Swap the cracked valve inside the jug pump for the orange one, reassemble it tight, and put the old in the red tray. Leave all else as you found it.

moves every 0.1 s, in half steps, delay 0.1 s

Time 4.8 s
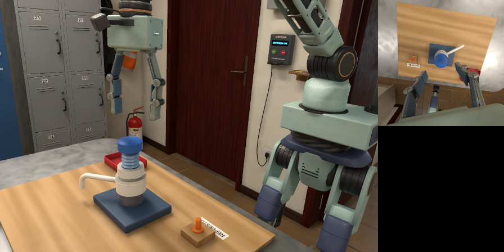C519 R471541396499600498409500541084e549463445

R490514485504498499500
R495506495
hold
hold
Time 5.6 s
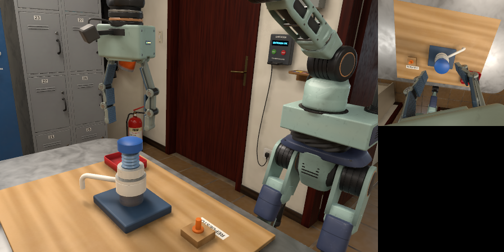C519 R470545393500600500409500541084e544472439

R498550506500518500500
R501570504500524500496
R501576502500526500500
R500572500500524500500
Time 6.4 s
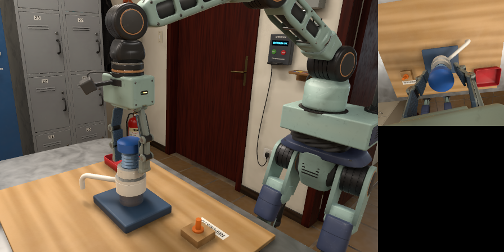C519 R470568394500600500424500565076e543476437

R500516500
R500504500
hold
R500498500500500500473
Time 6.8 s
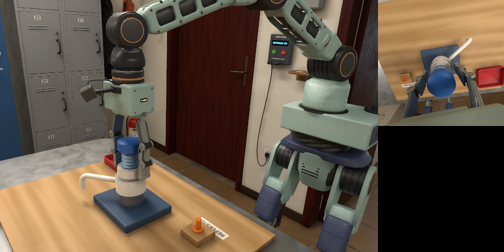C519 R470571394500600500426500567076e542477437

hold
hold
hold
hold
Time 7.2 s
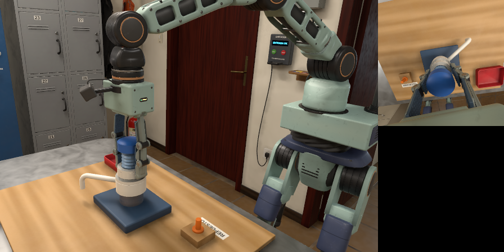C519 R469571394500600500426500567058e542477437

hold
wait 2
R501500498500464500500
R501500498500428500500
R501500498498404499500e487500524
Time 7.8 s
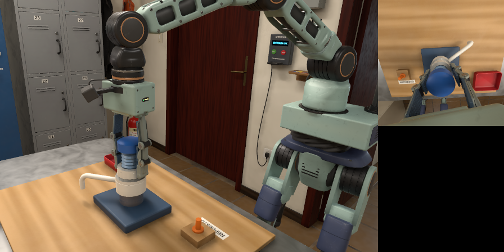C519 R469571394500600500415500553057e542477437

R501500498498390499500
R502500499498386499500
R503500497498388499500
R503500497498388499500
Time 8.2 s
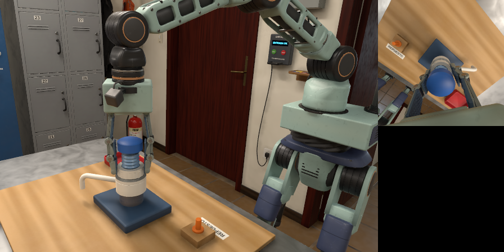C519 R469571394500600500403500475057e540477441

R503500497498386499500
R503500497498388499500
R503500497498388499500e485506525
R503500497498386499500
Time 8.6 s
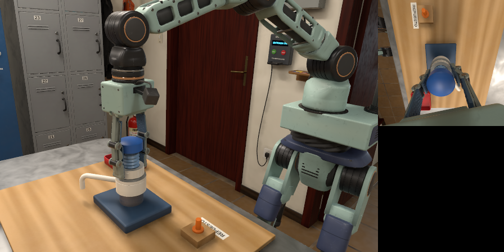C519 R469571394499600500454500411057e538478444

R503500497499388498500
R505500497499388498500
R505500497498388499500
R505500497498388499500
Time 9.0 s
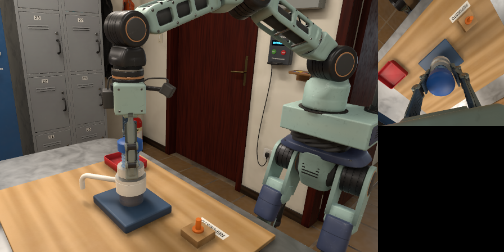C519 R469571394500600500537500407057e535479449

R505500497498388499500
R503500497499388498500e487516517
R503498497499386498500
R503498497498388499500
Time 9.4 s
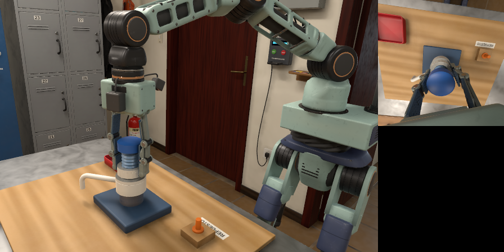C519 R469571394500600500594500466057e533481452

R503498497498386499500
R503498497498388499500e487516517
R503498497498388499500
R503498497498388499500
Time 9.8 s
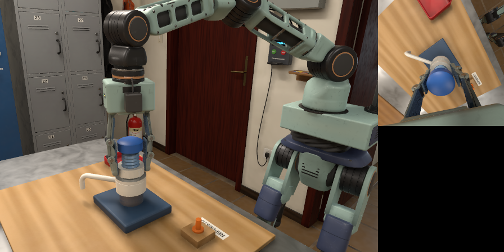C519 R469571395500600500588500548057e531484455

R503498497498388499500
R503498497498388499500
R501498496498390499500
R501498496498400499500e491516512
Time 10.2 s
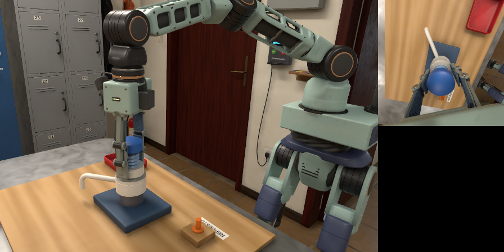C519 R469571395500600500522500597057e529486458

R502498494498420499500
R502498494498454499500
hold
hold
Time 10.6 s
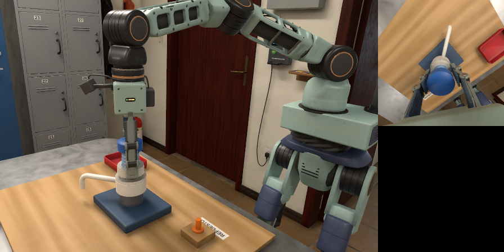C519 R469571395500600501474499597057e527489459

R502498494498500499500
hold
R500500500500500500500
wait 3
R501500498500502500513
hold
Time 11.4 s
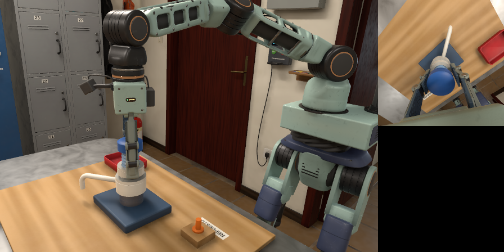C519 R469571395500600501473499596057e527489459

hold
hold
R499500502500502500500
R500500500498536499500
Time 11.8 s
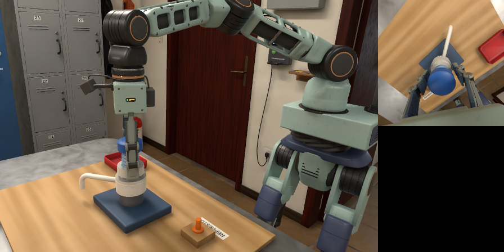C519 R469571395500600501474499597070e527489459

R501498498498578499500
R501498498500602500500
R500500500501612498500
R500500500501616498500e506490491
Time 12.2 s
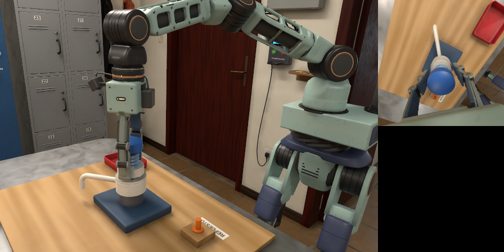C519 R469571394500600500522500597070e529486458

R499500504501618498500
R499500502502616501500
R500500500502616501500
R500500500501614498500e508492488
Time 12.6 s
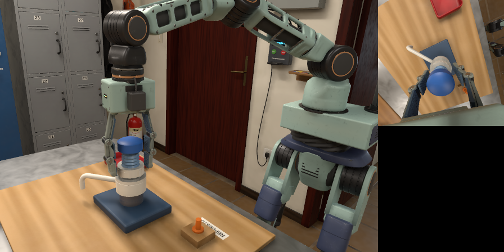C519 R469571395500600500590500545070e530483456

R500500500501616498500
R499500502500618500500
R500500500500616500500
R500500500501616498500e508494486
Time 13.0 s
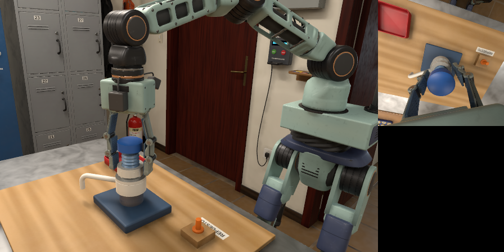C519 R469571395500600500592500460070e533481453

R500500500501616498500
R500500500502616499500
R500500500502616501500
R500500500500614500500
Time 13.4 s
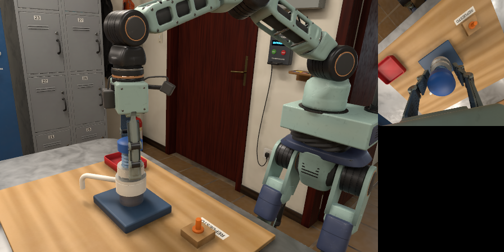C519 R469571395500600500527500404070e535479449

R501500502500616500500e509494490
R499500502500616500500
R500500500501614498500
R501500498501598498500
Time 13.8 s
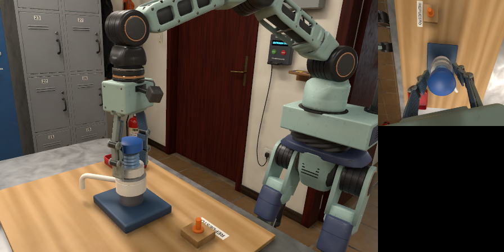C519 R469571395500600500444500417070e537478446

R500500500502574501479
R499500502502544501500
R500500500500516500500
hold
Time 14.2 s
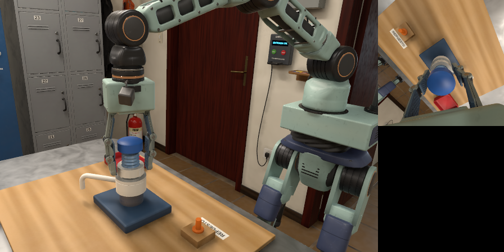C519 R469570394500600500407500462058e539477442

R501500502500498500500
R502500501500470500500
R502500501500434500500
R502500501500406500500
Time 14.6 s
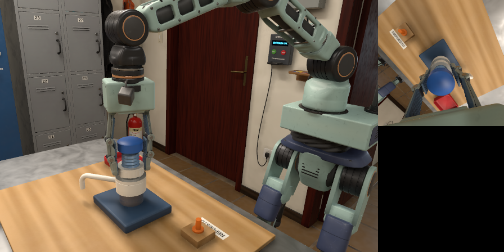C519 R469570394500600500411500454058e539477443

R502500501500390500500e485504523
R502500501498384499500
R502500501498380499500
R502500501498380499500
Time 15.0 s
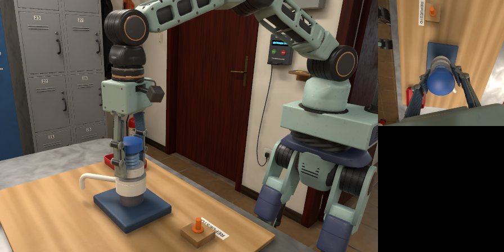C519 R469570394500600500467500406058e536478446

R502500501498382499500
R502500501498384499500
R502500501498382499500
R502500501498382499500e486512521
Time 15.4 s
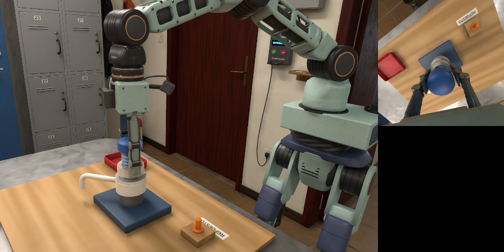C519 R469570394500600500552500415058e534479450

R502500501498382499500
R502500501500384500500
R502498501500384500500
R502498501500384500500e487516517
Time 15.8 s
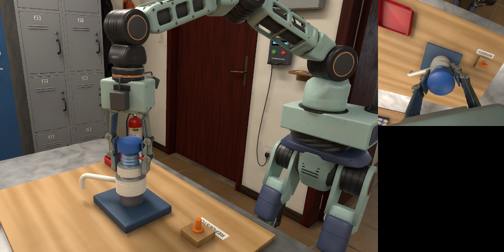C519 R469570395500600500599500486058e532481454

R502498501500386500500
R502498501498384499500
R502498499498384499500
R502498499499384502500
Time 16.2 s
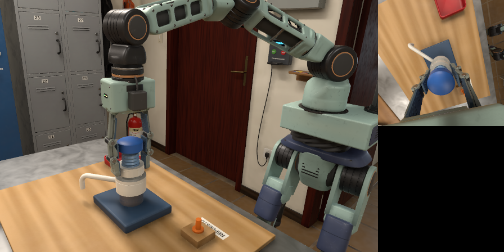C519 R469570395501600500565500576058e529485457

R502498499498386501500
R501498498498396499500
R501498498498410499500e491516512
R501498498498444501500
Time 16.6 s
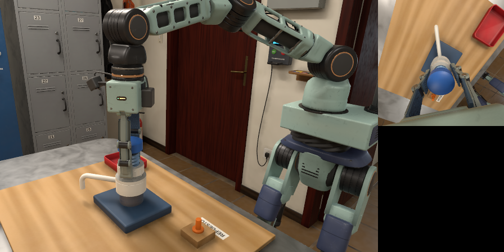C519 R469570395500600500491500600058e528488459

R501498498498478499500
R501498498498496499500
hold
R501498498498500499512
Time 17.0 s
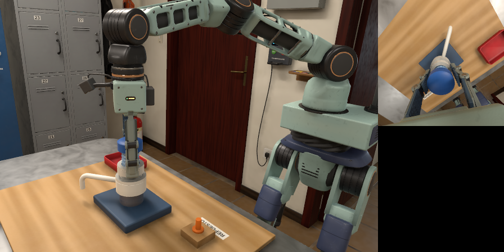C519 R469570395500600500474500596058e527488459

hold
hold
hold
R499502502500504500500
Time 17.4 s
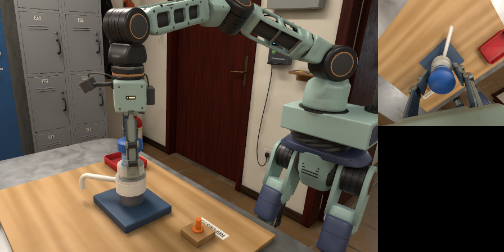C519 R469570394500600500473500596070e527488459

R499502502500536500500
R500500500500578500500
R500500500500604500500
R500500500501614498500
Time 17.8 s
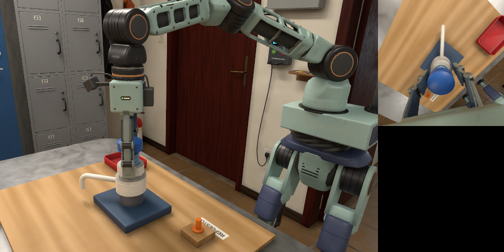C519 R469570395500600499502501600070e528487459

R500500500501616498500e507492489
R499500502502616499500
R499500502502616499500
R501498498500616500500
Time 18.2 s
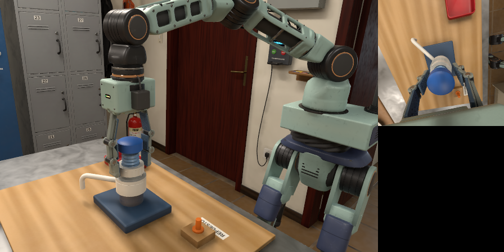C519 R469570395500600500577500563070e530484456

R500500500500616500500e508488492
R500500500501616498500
R499500502501616498500
R500500500502616501500
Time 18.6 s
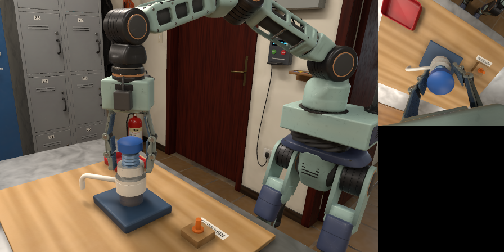C519 R469570395500600500598500481070e532482454

R502500501502616501500
R500500500500616500500e508492488
R499500502500616500500
R500500500501616498500
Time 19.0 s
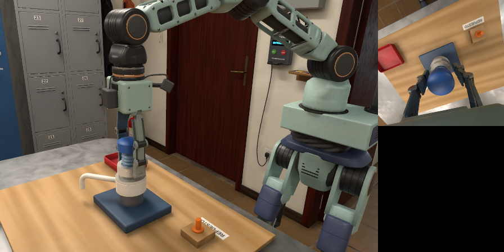C519 R469570395500600500548500412070e534479450

R501500498501616498500
R500500500500616500500
R499500502500616500500
R499500502500614500500e508494488
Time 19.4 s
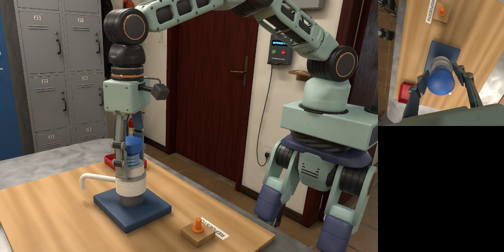C519 R469570394500600500463500407070e537478446

R498500499500598500500
R500500500500576500480
R500500500502546501500
hold
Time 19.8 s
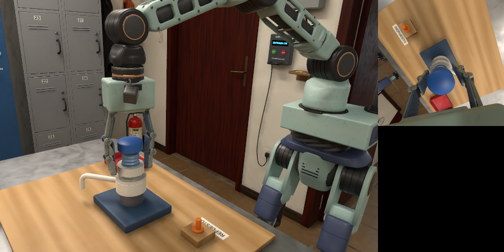C519 R469570395500600499410500456069e539477443

hold
R500500500500496500500
R500500500500470500500
R500500500500434500500
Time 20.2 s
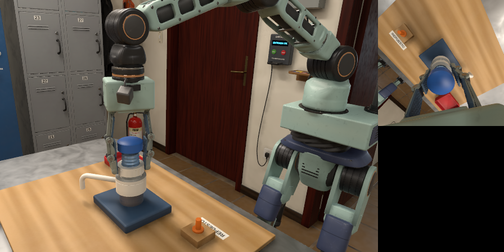C519 R469570395500600500408500462058e539477443

R502500501500406500500
R502500501498392499500
R502500501498386499500
R502500501500384500500e484510522
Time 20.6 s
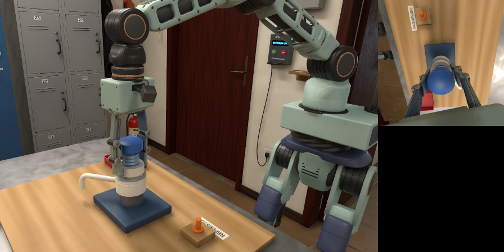C519 R469570395500600500448500414058e538477445

R502500501500384500500
R502500501498384499500
R502500501498382499500
R502500501500382500500
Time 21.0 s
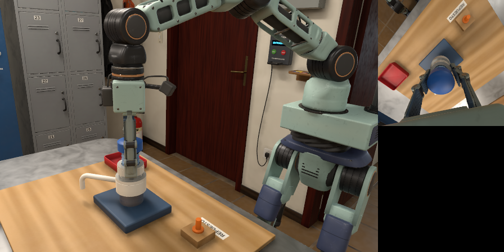C519 R469570394499600500533500405058e535479449

R502500501500384500500
R502500501500384500500
R502500501500384500500
R502498501500384500500e487516519
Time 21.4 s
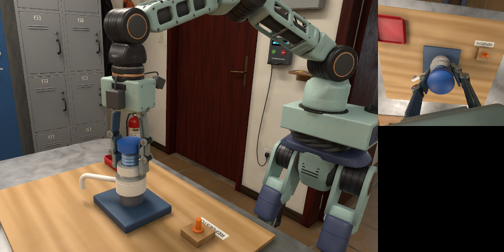C519 R469570394500600500594500465058e533481453

R502498501500384500500
R502498501500384500500
R500498500500384500500
R500498500498384499500
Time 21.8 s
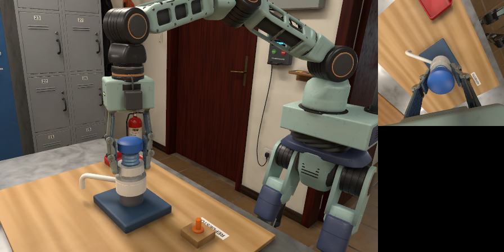C519 R469570395500600500587500550058e530484456

R500498500498384501500
R500498500498384501500e489512516
R500498500498394501500
R500498500498410501500
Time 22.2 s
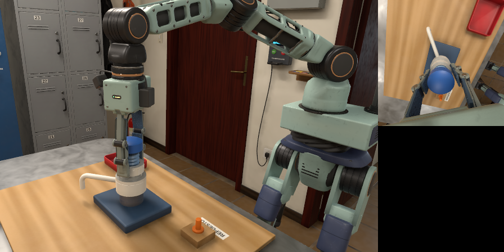C519 R469570395500600500518500598058e529487458

R501498498498446501500
R501498498498480499500
hold
hold
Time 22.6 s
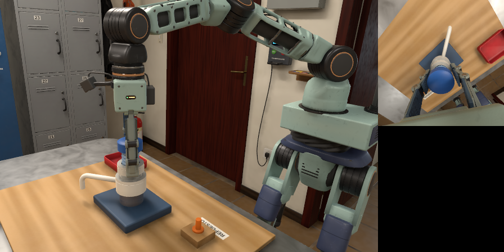C519 R469570395500600501474500597058e528488459

R501498498498500499512
hold
hold
hold
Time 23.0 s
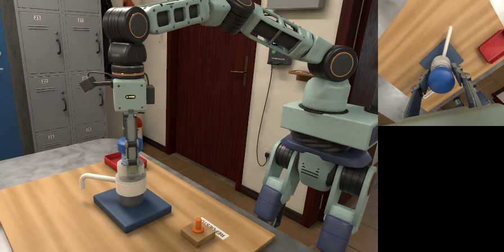C519 R469569394500600500474500596067e528488459

R499502502500502500500
R499502502500534500500
R500500500500576500500
R500500500500602500500e502492492
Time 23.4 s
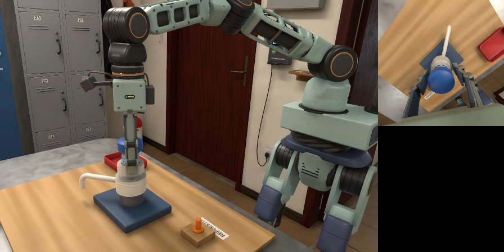C519 R469570395500600500483500599070e528487459

R500500500501610498500
R499502502501612498500
R500500500500614500500
R502498501502614501500
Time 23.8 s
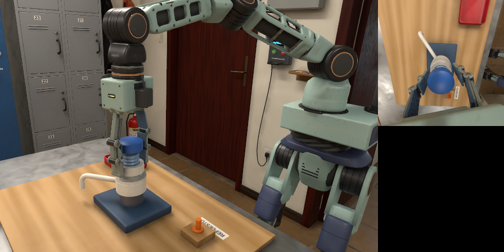C519 R469570395500600499559500581070e529485457

R500498500501612498500e508492488
R498500499501612498500
R499500502501614498500
R502500499500612500500
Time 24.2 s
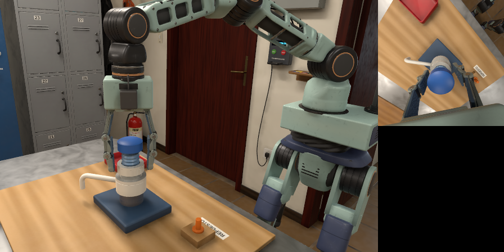C519 R469570395500600500600500508070e531483455

R500502500502612501500
R498500499501612498500e506494487
R500500500501612498500
R501502502501614498500
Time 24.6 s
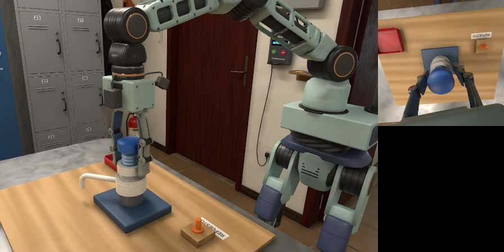C519 R469569394500600500572500431070e534480451

R500500500500612500500
R500500500502612501500
R499498502502614501500e510494486
R500500500500612500500
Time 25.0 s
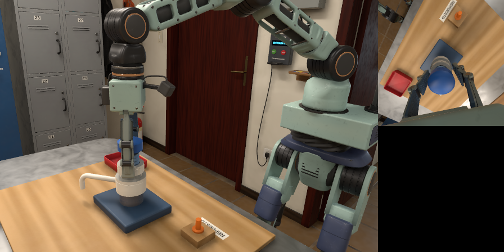C519 R469570395500600500495500400070e536478447

R499500502501610498500
R500500500501596498500
R500500500500572500479
R500500500500544500500
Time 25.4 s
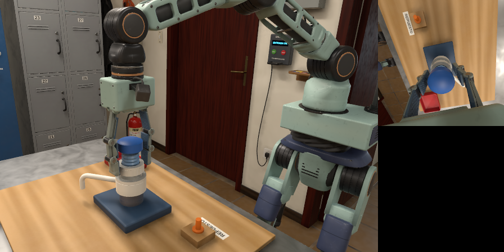C519 R469569395501600500425500434070e538477444

hold
hold
hold
hold
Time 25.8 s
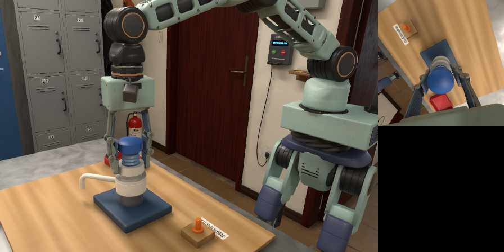C519 R469569394500600499413500450058e539477443

R502502501500496500500
R502502501500460500500
R502500501500414500500
R502500501500388500500
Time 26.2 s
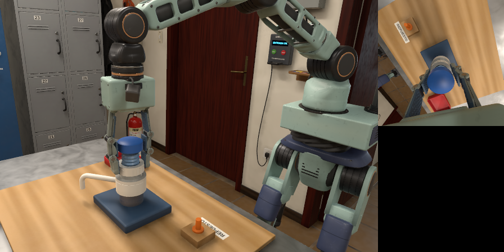C519 R469569394500600500420500440057e538477444

R502500501500380500500e485508525
R502500501498380499500
R502500501498378499500
R502500501498378499500
